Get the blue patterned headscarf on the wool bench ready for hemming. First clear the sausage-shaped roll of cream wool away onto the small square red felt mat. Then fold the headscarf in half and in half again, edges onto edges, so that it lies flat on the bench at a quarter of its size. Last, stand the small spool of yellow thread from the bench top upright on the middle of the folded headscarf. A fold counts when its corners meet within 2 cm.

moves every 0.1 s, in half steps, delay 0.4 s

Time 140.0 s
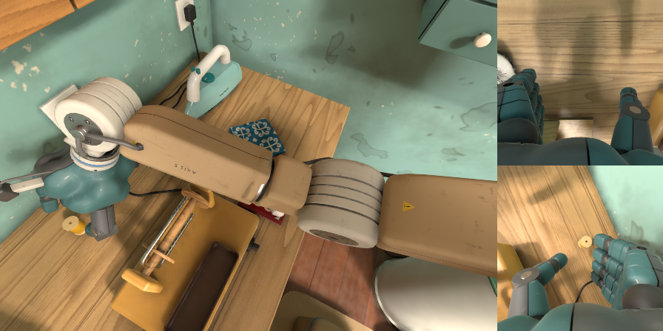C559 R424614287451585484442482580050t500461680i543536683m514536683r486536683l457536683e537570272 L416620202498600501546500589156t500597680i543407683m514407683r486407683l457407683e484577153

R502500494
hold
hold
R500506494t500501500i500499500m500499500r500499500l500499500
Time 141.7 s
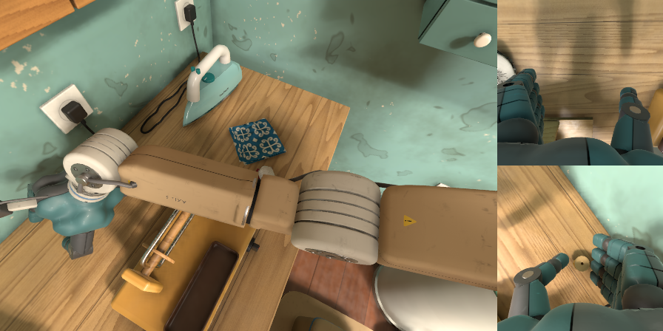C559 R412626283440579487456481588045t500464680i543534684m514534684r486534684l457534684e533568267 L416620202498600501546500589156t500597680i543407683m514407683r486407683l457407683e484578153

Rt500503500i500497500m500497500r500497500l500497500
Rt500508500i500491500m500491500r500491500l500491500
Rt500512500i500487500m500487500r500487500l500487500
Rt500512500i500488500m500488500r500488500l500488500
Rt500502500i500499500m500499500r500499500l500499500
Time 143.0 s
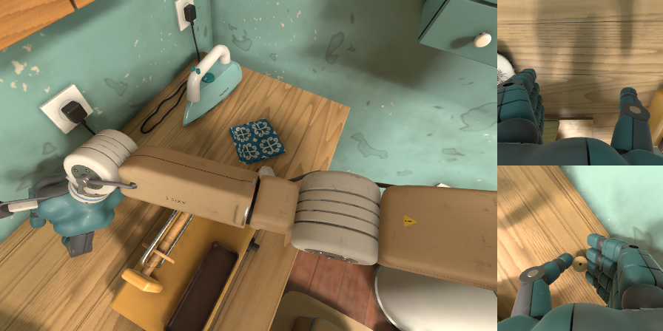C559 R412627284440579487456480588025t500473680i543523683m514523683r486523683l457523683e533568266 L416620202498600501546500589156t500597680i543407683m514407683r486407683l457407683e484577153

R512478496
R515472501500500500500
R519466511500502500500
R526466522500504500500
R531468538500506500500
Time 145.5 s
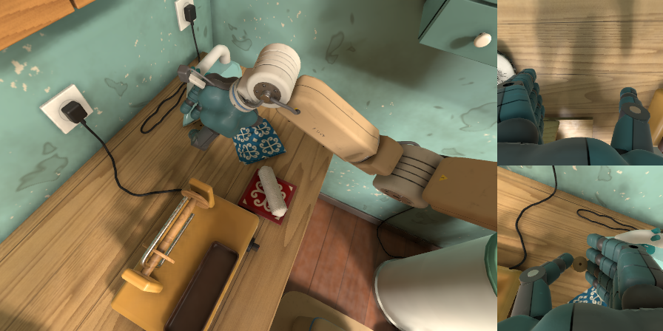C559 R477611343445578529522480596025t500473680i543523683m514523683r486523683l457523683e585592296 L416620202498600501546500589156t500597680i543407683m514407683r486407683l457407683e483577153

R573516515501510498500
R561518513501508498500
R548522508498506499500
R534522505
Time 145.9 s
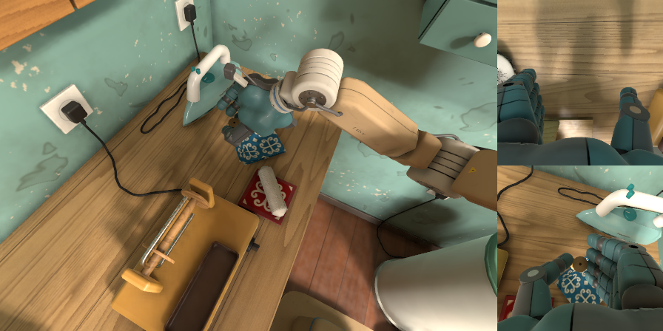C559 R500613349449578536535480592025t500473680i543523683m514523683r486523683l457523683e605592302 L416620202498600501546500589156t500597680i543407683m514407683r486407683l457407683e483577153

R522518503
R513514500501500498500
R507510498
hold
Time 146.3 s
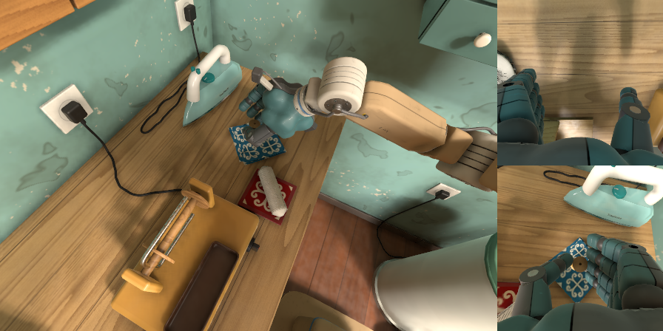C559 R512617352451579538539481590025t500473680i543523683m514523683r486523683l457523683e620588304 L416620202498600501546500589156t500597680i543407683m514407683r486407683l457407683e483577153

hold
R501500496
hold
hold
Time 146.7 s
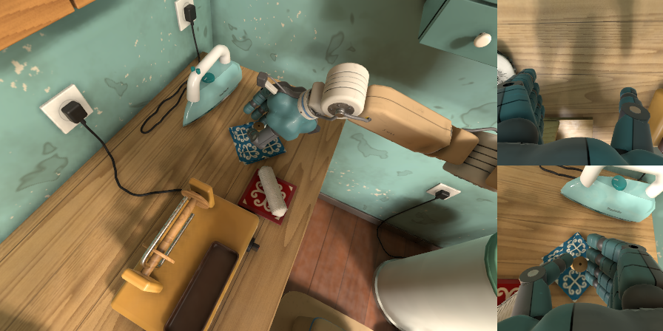C559 R514620353452579538539480590025t500473680i543523683m514523683r486523683l457523683e624588304 L416620202498600501546500589156t500597680i543407683m514407683r486407683l457407683e483577153

hold
hold
R499498496
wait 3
R501504496
R501510496
R501516496
R501520498
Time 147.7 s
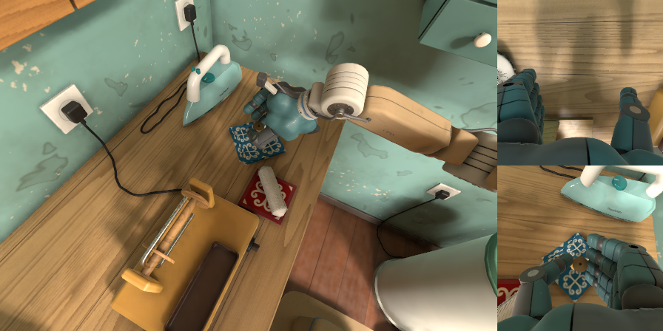C559 R514620352452579538539480590025t500473680i543523683m514523683r486523683l457523683e624588304 L416620202498600501546500589156t500597680i543407683m514407683r486407683l457407683e483577153

R501520498
R501516496
R502510494
R501506496
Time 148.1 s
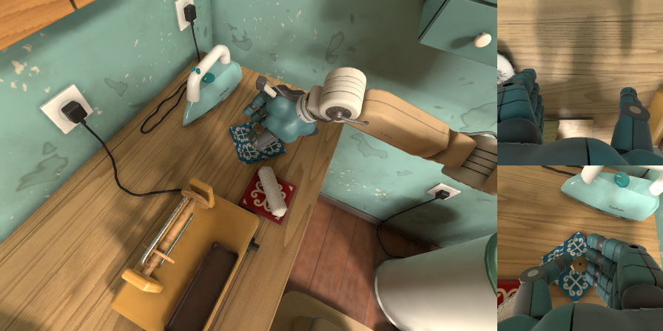C559 R514622352452579538539480590025t500473680i543523683m514523683r486523683l457523683e623589303 L416620202498600501546500589156t500597680i543407683m514407683r486407683l457407683e483577153

hold
hold
hold
hold
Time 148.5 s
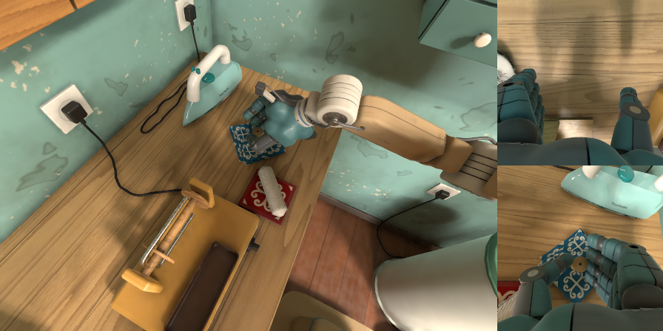C559 R514626352452579538539480590025t500473680i543523683m514523683r486523683l457523683e623591301 L416620202498600501546500589156t500597680i543407683m514407683r486407683l457407683e483577153

R501500496t500504499r500497500
Rt500501500i500499500m500499500r500499500l500499500
Rt500499500i500501500m500501500r500501500l500501500
Rt500499500i500502500m500502500r500502500l500502500
Rt500498500i500502500m500502500r500502500l500502500
Rt500498500i500503500m500503500r500503500l500503500
Rt500494500i500506500m500506500r500507500l500506500
Rt500490500i500510500m500510500r500511500l500510500
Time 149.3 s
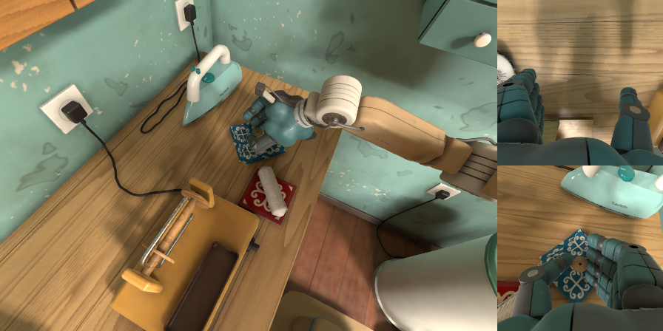C559 R514626352452579538539480590026t500472680i543524683m514524683r486524683l457524683e623591301 L416620202498600501546500589156t500597680i543407683m514407683r486407683l457407683e483577153

Ri500509500m500509500r500509500l500509500
hold
hold
hold
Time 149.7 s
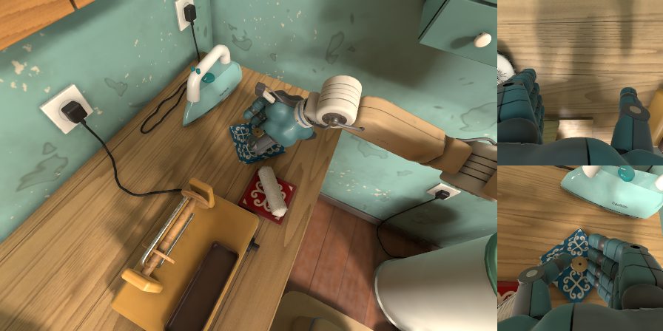C559 R514626352452579538539480590032t500469680i543527684m514527684r486527684l457527684e623591301 L416620202498600501546500589156t500597680i543407683m514407683r486407683l457407683e483577153

hold
hold
hold
hold
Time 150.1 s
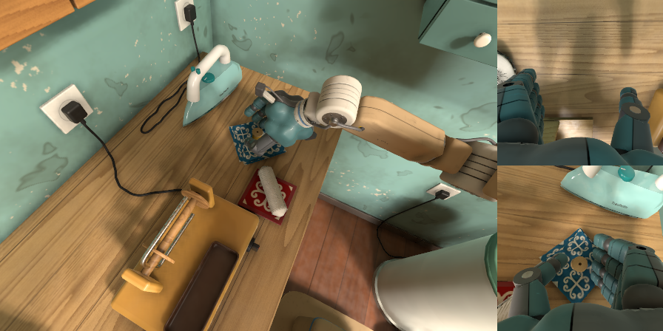C559 R514626352452579538539480590050t500461680i543536684m514536684r486536684l457536684e623591301 L416620202498600501546500589156t500597680i543407683m514407683r486407683l457407683e483577153

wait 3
R501494496
R501486496
R501472496
R501462496
R501452492
R503446486
R505440474
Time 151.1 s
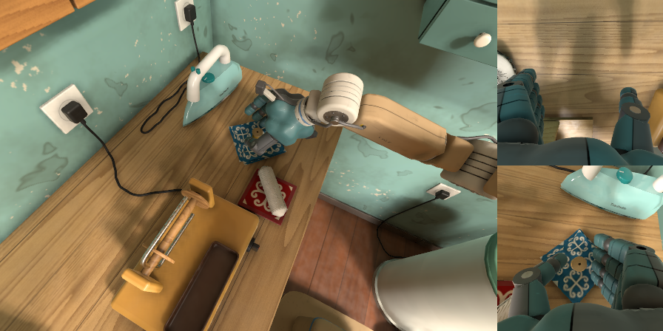C559 R514624352452579538539480590050t500461680i543536684m514536684r486536684l457536684e623591301 L416620202498600501546500589156t500597680i543407683m514407683r486407683l457407683e483577153

R509438463
R509438456
R507440456
R506454464
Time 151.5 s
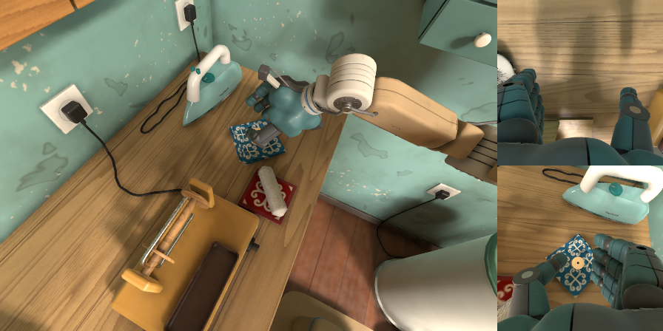C559 R514613351452579538539480590050t500461680i543536684m514536684r486536684l457536684e624585306 L416620202498600501546500589156t500597680i543407683m514407683r486407683l457407683e483577153

R504470476
R502486488
R500496494
hold
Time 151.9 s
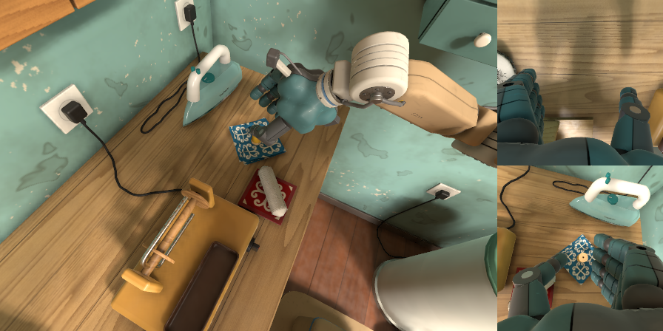C559 R516600342452579539539480590050t500461680i543536684m514536684r486536684l457536684e625579311 L416620201498600501546500589156t500597680i543407683m514407683r486407683l457407683e483577153

hold
hold
hold
hold
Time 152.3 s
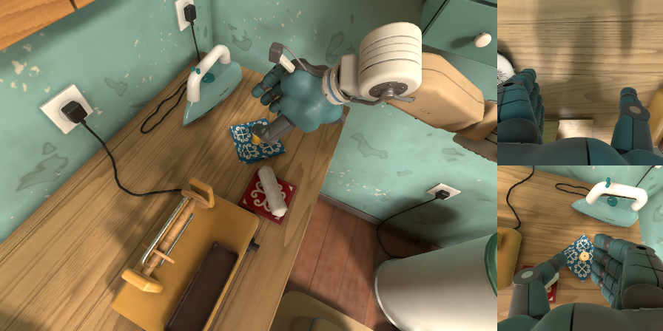C559 R516597340452579538539480590050t500461680i543536684m514536684r486536684l457536684e624577313 L416620202498600501546500589156t500597680i543407683m514407683r486407683l457407683e483577153

hold
hold
hold
hold
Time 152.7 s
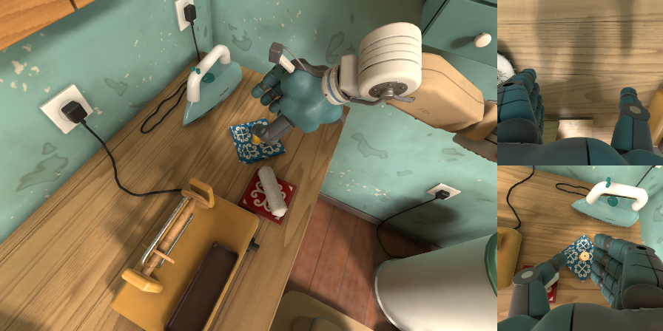C559 R516597340452579538539480590050t500461680i543536684m514536684r486536684l457536684e624577312 L416620202498600501546500589156t500597680i543407683m514407683r486407683l457407683e483577153

hold
hold
hold
hold
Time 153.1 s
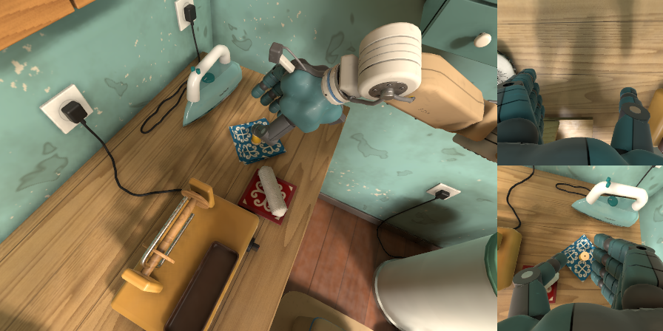C559 R516597340452579538539480590050t500461680i543536684m514536684r486536684l457536684e624577312 L416620202498600501546500589156t500597680i543407683m514407683r486407683l457407683e483577153

done
